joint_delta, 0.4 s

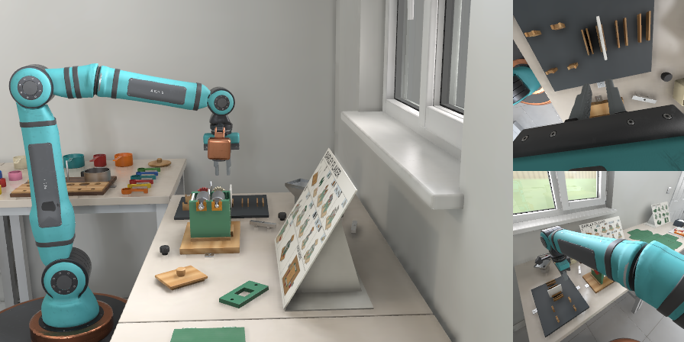R joints -24 -8 110 0 78 99, 524 206 132, 0 -1 -100, 96 27 0, 25. Camera 1094 -1551 586, -25 94 -24, 97 25 -2

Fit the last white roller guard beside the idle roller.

R441538500505462558500
